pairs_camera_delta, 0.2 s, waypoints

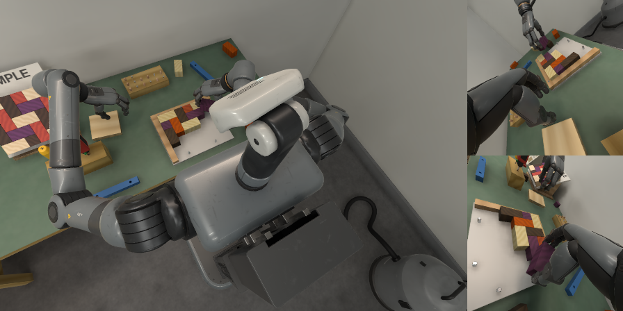R -96 -204 952, -14 38 92, -97 -23 -5, 67, tips 17 5 124, 27 88 125, 6 89 124, -13 42 57. L -428 -153 869, -9 38 92, -89 39 -25, 44, tips 17 -16 124, 26 -77 125, 6 -77 125, -13 -40 66. Base. Camera 905, 10 -40 -91

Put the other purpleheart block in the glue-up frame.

R: position x=-13 y=+20 z=-10 rotation rx=+0.9 ry=-3.6 rz=-8.2 grip=-15 thumb thumb_x=+1 thumb_y=+13 thumb_z=+0 index index_x=-1 index_y=-7 index_z=+0 middle middle_x=+0 middle_y=-7 middle_z=+0 ring ring_x=+0 ring_y=-1 ring_z=+0 | L: position x=-49 y=+17 z=-17 rotation rx=+2.1 ry=-0.3 rz=+0.9 grip=+1 thumb thumb_x=+0 thumb_y=+1 thumb_z=+0 index index_x=+0 index_y=-1 index_z=+0 middle middle_x=+0 middle_y=-1 middle_z=+0 ring ring_x=+0 ring_y=+0 ring_z=+0 | base forward=+0 left=+0 turn_left=+0.0
